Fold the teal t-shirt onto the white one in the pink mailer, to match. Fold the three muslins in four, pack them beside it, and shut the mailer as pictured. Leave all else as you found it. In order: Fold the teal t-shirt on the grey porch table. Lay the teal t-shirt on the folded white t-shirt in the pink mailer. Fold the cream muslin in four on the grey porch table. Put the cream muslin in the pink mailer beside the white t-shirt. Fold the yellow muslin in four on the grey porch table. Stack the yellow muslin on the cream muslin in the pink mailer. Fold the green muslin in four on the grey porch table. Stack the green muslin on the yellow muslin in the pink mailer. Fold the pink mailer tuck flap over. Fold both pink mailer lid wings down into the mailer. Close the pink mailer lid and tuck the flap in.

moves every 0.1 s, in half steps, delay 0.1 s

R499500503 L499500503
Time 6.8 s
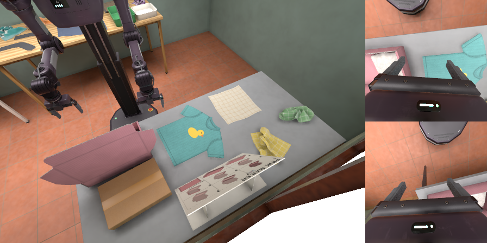C555 R338682388500600500596500528110e309629473 L452684396500600500596500528110e424629482

B502503501
B506509503
B512518507
R506498500 L506500500 B518527511
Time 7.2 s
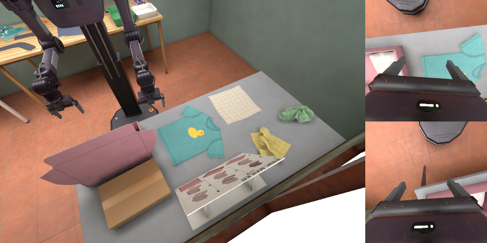C555 R340682387500600500596500528110e310629473 L455684396500600500596500528110e426629482

B524535514
B528542515
B531548517
B533551519
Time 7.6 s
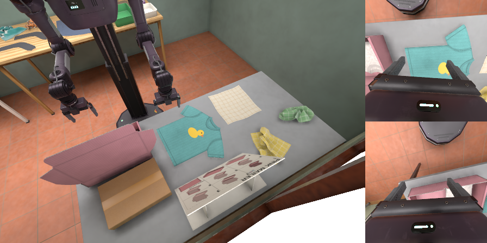C555 R365682380500600500595500532110e329629465 L479684394500600500595500532110e444629479

B535553521
B536554521
B536554521
B534552520
